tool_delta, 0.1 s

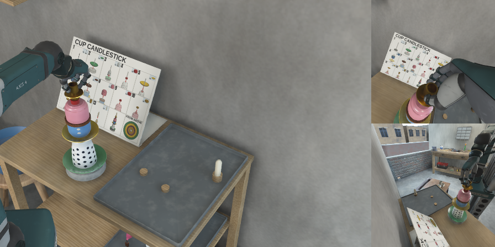R -321 771 1093, -26 94 21, 62 0 78, 22, tips 12 30 123, 25 66 125, 5 68 124. Base. Camera 1121, 2 64 77, 100 -3 0

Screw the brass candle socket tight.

R499500498501498499508t500495500i500505500m500505500 B500500500
